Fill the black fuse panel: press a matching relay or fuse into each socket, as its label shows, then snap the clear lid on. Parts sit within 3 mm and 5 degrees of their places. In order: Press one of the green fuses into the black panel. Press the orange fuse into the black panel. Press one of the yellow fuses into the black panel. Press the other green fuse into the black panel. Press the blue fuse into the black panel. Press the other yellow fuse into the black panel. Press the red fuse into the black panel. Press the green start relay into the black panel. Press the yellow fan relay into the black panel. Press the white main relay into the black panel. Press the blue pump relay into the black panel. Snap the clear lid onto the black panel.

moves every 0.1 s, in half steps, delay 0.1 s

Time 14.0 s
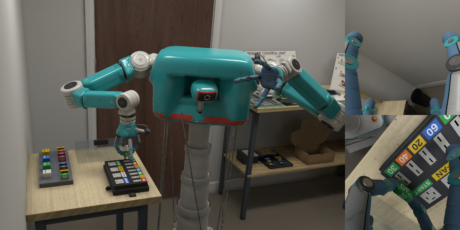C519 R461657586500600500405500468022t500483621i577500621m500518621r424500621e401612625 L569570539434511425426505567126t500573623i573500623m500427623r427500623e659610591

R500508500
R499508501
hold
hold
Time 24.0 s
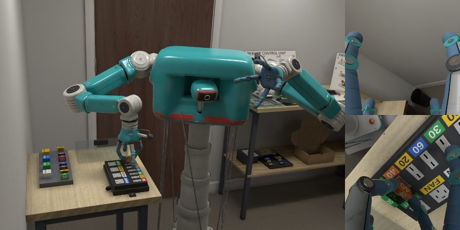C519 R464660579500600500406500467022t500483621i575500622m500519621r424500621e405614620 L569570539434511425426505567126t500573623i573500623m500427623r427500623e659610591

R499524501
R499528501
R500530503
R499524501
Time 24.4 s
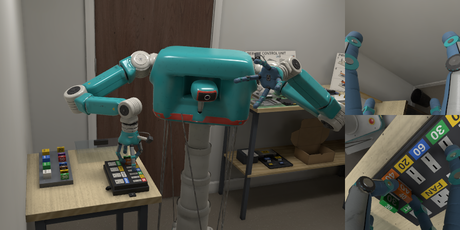C519 R464662579499600501406500466021t500484620i575500622m500519621r424500621e406615621 L570570540434510425426505567126t500573623i573500623m500427623r427500623e659610591

hold
hold
hold
R499506501
R497494503t500523485m500465475
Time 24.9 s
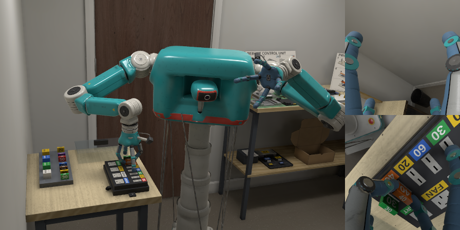C519 R464662579499600501406500467021t500484620i575500622m500519621r424500621e406616621 L570570540434510425426505567126t500573623i573500623m500427623r427500623e659610591

R499494501t500508496m500486494
R500494503t500500499m500501500
R500494503t500500499
R499490501t500501499m500499499
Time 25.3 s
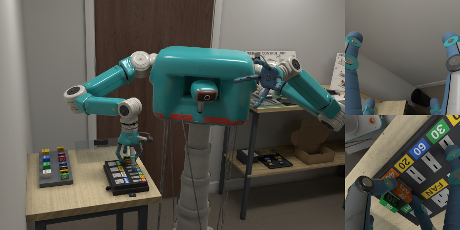C519 R464662579499600501406500467026t500482621i575500622m500521622r424500621e406616621 L569570539434511425426505567126t500573623i573500623m500427623r427500623e659610591

R494468503t500500499m500500499
R486448506t500499500i501500499m500502500r499500499
R457448518i503500499r497500499
R429460530t500496502i511500494m500503501r490500495
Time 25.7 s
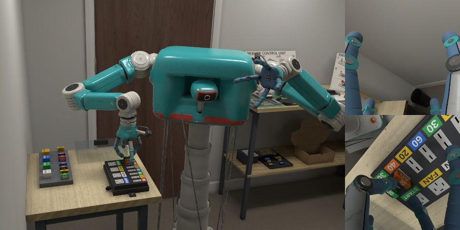C519 R462654580500600501406500466027t500481621i576500621m500522622r424500621e404613621 L569570539434511425426505567126t500573623i573500623m500427623r427500623e659610591

R413478537t500495502i512500493m500503501r485500492
R410492540i511500493r487500491
R408498539t500497501i509500494r490500492
R408498539i507500495r496500496
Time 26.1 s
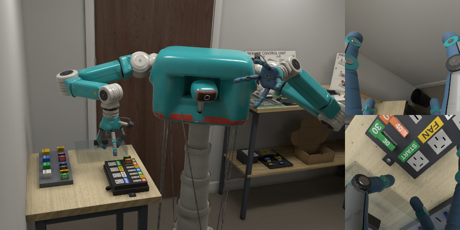C519 R443651588500600501406500467035t500476623i588500614m500525623r409500613e393602636 L569570539434511426426505567126t500573623i573500623m500427623r427500623e659610591

R408498539499500499500i505500496m500501500
R410498537t500499500i504500496
R410498537
R410498537i502500499
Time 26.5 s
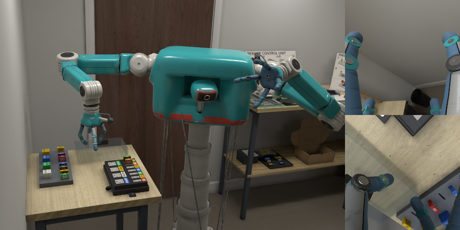C519 R423651595500600500406500466037t500475623i594500610m500525623r409500613e388587656 L569570539434511426426505567126t500573623i573500623m500427623r427500623e659610591

R410498537i502500499
R410498537
R410500537
R411504536
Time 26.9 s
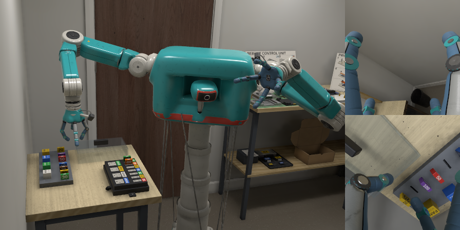C519 R403651603500600500406500466038t500474623i596500609m500526623r409500613e390566666 L569570539434511425426505567126t500573623i573500623m500427623r427500623e659610591

R428514529
R450520522
R475514513
R493504505
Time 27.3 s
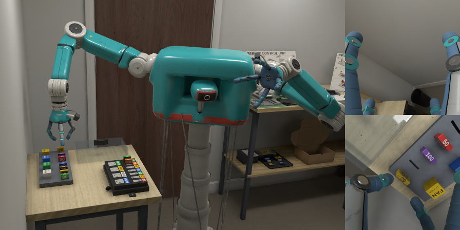C519 R390654608500600500406500466038t500474623i595500609m500526623r409500613e393557666 L569570539434511425426505567126t500573623i573500623m500427623r427500623e659610591

hold
hold
R500512500
R500528500
R500536500
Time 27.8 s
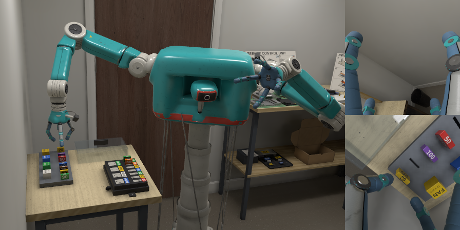C519 R389656609500600500406500466038t500474623i595500609m500526623r409500613e392558666 L569570539434511425426505567126t500573623i573500623m500427623r427500623e659610591

R500534500
R500526500
R501518501t500504500i501500499m500497500r494500495
R501510501t500511500m500489500
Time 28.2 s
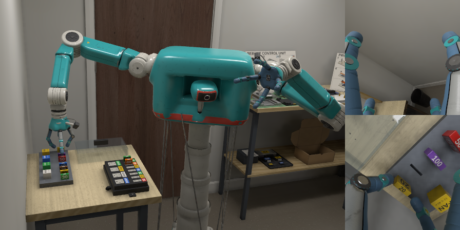C519 R389663608500600501406500466038t500474623i595500609m500526623r409500613e390567667 L569570539434511425426505567126t500573623i573500623m500427623r427500623e659610591

Rt500504499i500500499m500494498r496500496
Rt500502500i501500499m500498500r498500498
Rt500505498m500493497
Rt500513494i499500500m500484493r503500503
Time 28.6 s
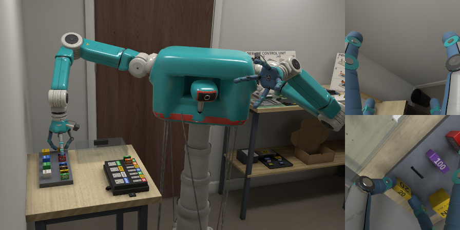C519 R389665609500600501406500466027t500480623i594500611m500520623r405500609e389569667 L569570539434511425426505567126t500573623i573500623m500427623r427500623e659610591

Rt500518491i497500502m500476487r505500504
R500494500i495500504m500476486r505500504
R500470500i496500503r505500504
R506444500t500516491i497500502r505500504
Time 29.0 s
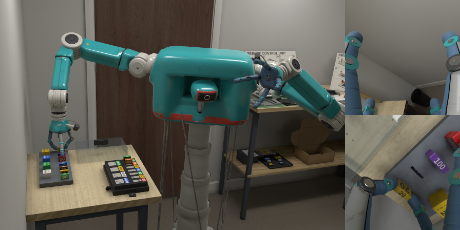C519 R389665608500600500406500466023t500483622i589500615m500519622r409500613e389568667 L569570539434511425426505567126t500573623i573500623m500427623r427500623e659610591

R526428489i498500501r506500504
R550430478r506500504
R572452468
R585478463i502500498r505500503
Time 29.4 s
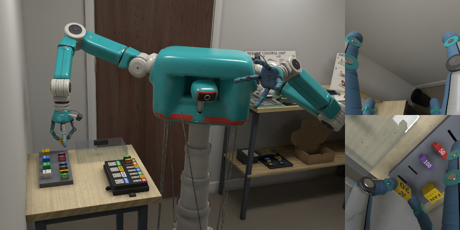C519 R393653607500600500406500466023t500483622i583500619m500519622r414500617e393557666 L569570539434511425426505567126t500573623i573500623m500427623r427500623e659610591

R589492459e472596486
R588496456e477608466
R591498456e486608447
R591498459e497600435
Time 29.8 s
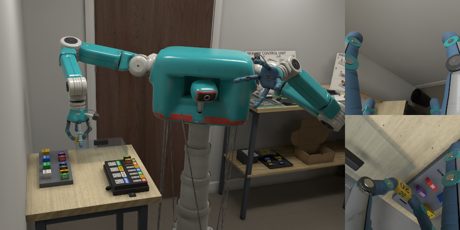C519 R413649597500600500406500466023t500483622i581500620m500519622r419500620e388575662 L569570539434511425426505567126t500573623i573500623m500427623r427500623e659610591

R591498459e508588423
R591498459e518580414
R591498459
R591498459
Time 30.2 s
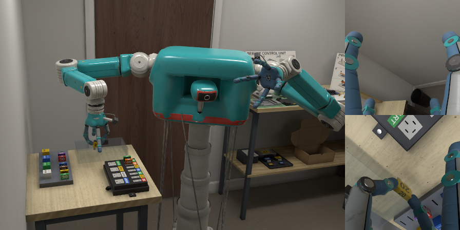C519 R433649588500600501406500466023t500483622i580500620m500519622r420500620e390595646 L569570539434511425425505566126t500573623i573500623m500427623r427500623e659610591

R590498457497500500500
R589500459
R587506460e547516416
R582514463e549510423
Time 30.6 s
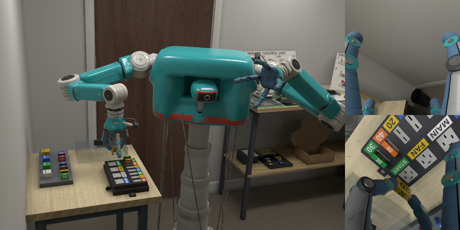C519 R453649579500600500406500466023t500483622i580500620m500519622r420500620e399606626 L569570539434511425425505566126t500573623i573500623m500427623r427500623e659610591

R558526474
R532534489501498499500
R510522498
R501506501
